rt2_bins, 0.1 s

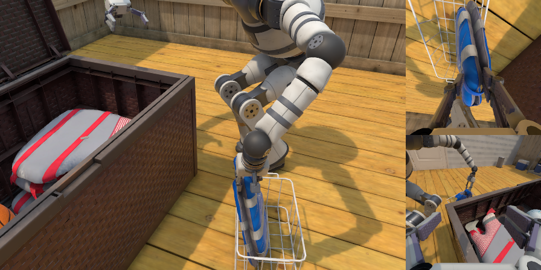R 509 -151 653, -20 88 -43, 96 26 9, 120. L 311 451 318, -15 -39 -91, 95 -32 -1, 39. Camera 700 1130 1010, -28 -78 -56, -94 35 -1

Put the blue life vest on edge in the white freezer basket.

0 128 128 128 128 128 128 0 128 128 130 127 128 128 192
